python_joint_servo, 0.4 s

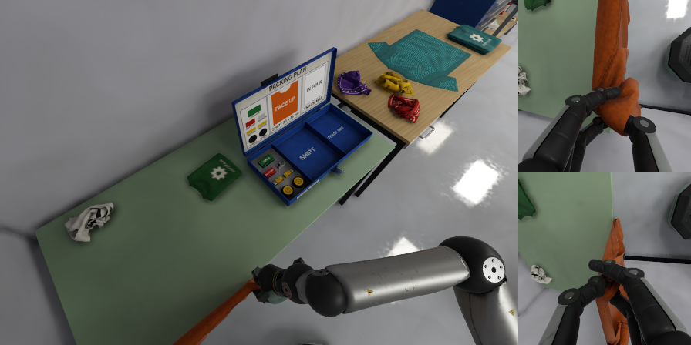R joints 116 22 -102 91 -70 11 -18, 625 -37 310, 30 20 -93, -95 2 -30, 0, tips 0 2 143, 23 -12 140, 0 18 150, -23 -6 142. L joints 119 55 -106 92 -73 17 129, 627 305 317, 31 -25 -92, -95 -1 -31, 0, tips 0 0 141, 23 12 140, 0 -12 151, -23 12 140. Torso joints 742. Base. Camera 576 30 1053, 39 -35 -85, -64 -77 3
right.servo_j([2.022, 0.388, -1.785, 1.593, -1.218, 0.192, -0.318])
right.gripper.move(0.000)
right.move_thumb(0.000, 0.002, 0.143)
right.move_index(0.023, -0.012, 0.140)
right.move_middle(0.000, 0.018, 0.150)
right.move_ring(-0.023, -0.006, 0.142)
left.servo_j([2.070, 0.958, -1.846, 1.612, -1.279, 0.292, 2.257])
left.gripper.move(0.000)
left.move_thumb(0.000, 0.000, 0.141)
left.move_index(0.023, 0.012, 0.140)
left.move_middle(0.000, -0.012, 0.151)
left.move_ring(-0.023, 0.012, 0.140)
torso.move(0.742)
base.move(0.000, 0.000, 0.000)

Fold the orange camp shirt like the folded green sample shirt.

right.servo_j([2.008, 0.390, -1.789, 1.598, -1.209, 0.178, -0.316])
right.move_thumb(0.000, 0.022, 0.130)
right.move_middle(0.000, -0.008, 0.139)
right.move_ring(-0.023, -0.008, 0.141)
left.servo_j([2.055, 0.960, -1.847, 1.614, -1.266, 0.280, 2.257])
left.move_thumb(0.000, -0.014, 0.132)
left.move_index(0.023, 0.013, 0.140)
left.move_middle(0.000, 0.014, 0.139)
left.move_ring(-0.023, 0.013, 0.140)
